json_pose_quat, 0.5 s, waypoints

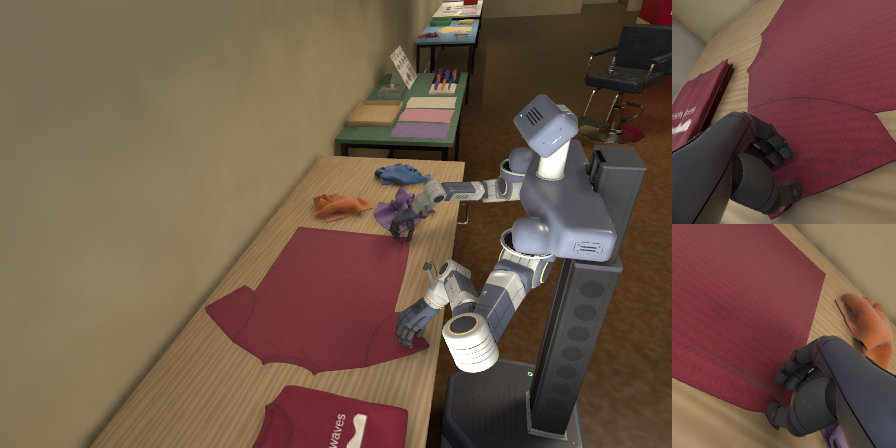R 466 -239 836, 1 1 -100, 100 1 1, 23, tips 15 28 125, 21 65 126, 4 66 125, -12 68 122, -28 70 109. L 351 250 836, 0 0 -100, -84 -55 0, 27, tips 15 -25 125, 21 -68 125, 4 -67 125, -12 -67 122, -28 -70 109. Base. Camera 216 1125 1801, 30 -79 -54, -95 -30 -9
{"right": {"position": [0.466, -0.239, 0.836], "rotation": [0.000, -0.704, -0.710, -0.005], "gripper": 0.023, "thumb": [0.015, 0.028, 0.125], "index": [0.021, 0.065, 0.126], "middle": [0.004, 0.066, 0.125], "ring": [-0.012, 0.068, 0.122], "little": [-0.028, 0.070, 0.109]}, "left": {"position": [0.351, 0.250, 0.836], "rotation": [0.001, -0.880, 0.475, -0.001], "gripper": 0.027, "thumb": [0.015, -0.025, 0.125], "index": [0.021, -0.068, 0.125], "middle": [0.004, -0.067, 0.125], "ring": [-0.012, -0.067, 0.122], "little": [-0.028, -0.070, 0.109]}, "base": [0.000, 0.000, 0.000]}

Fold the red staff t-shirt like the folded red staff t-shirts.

{"right": {"position": [0.472, -0.239, 0.833], "rotation": [0.003, -0.704, -0.710, -0.002], "gripper": 0.000, "thumb": [0.015, 0.037, 0.124], "index": [0.021, 0.054, 0.125], "middle": [0.004, 0.058, 0.125], "ring": [-0.012, 0.058, 0.122], "little": [-0.028, 0.060, 0.109]}, "left": {"position": [0.356, 0.254, 0.834], "rotation": [0.001, -0.880, 0.474, 0.000], "gripper": 0.008, "thumb": [0.015, -0.036, 0.124], "index": [0.021, -0.059, 0.125], "middle": [0.004, -0.057, 0.125], "ring": [-0.012, -0.058, 0.122], "little": [-0.028, -0.060, 0.109]}}
